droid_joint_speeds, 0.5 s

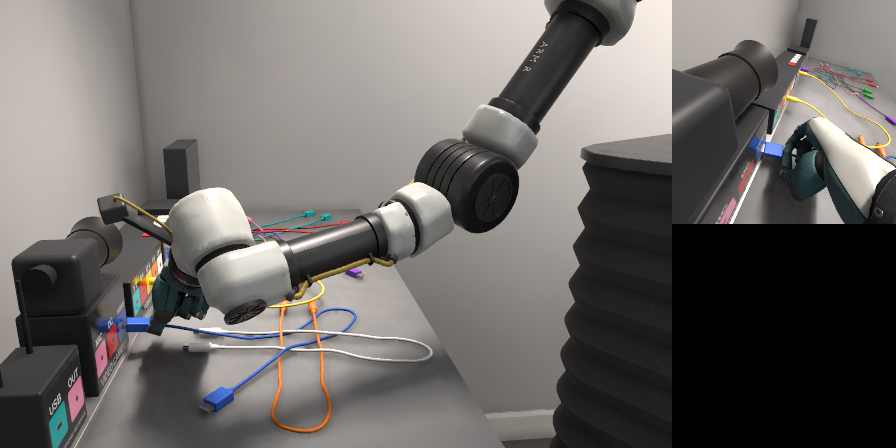R joints 29 11 53 -36 -82 130, 514 -475 814, 36 -25 -90, -53 -85 3, 0, tips 17 47 103, 19 57 105, 7 45 63, -10 43 56, -22 42 51. Torso joints 384. Base. Camera 706 177 1132, -58 -77 -26, -80 60 0

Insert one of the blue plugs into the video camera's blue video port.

[-0.06, -0.01, 0.10, 0.00, -0.04, -0.01, 1.00, 0.000, 0.000, 0.000, 0.000, 0.000, 0.000, 0.000, 0.000, 0.000, 0.000, 0.000, 0.000, 0.000, 0.000, 0.000, 0.000, 0.000, 0.000, 0.000]
